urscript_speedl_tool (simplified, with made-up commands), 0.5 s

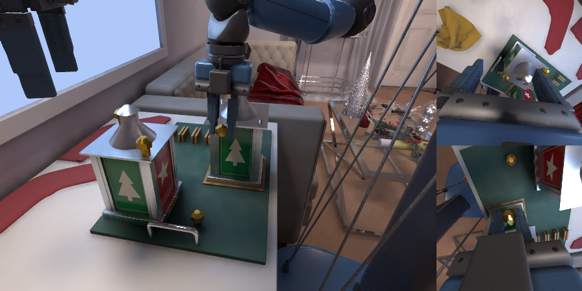R 7 217 431, -4 100 -5, -97 -3 25, 25. L -209 82 318, -3 100 2, -23 -3 97, 94. Base. Camera 1179, 0 51 86, 100 0 0

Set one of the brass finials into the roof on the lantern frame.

right: speedl(in_tool([-0.092, 0.084, -0.073, 0.01, 0.72, 0.03]), a=5)
right: rq_move(215)
left: speedl(in_tool([0.000, 0.000, 0.000, 0.00, 0.00, 0.00]), a=5)
left: rq_move(0)
set_base([0.000, 0.000, 0.000])
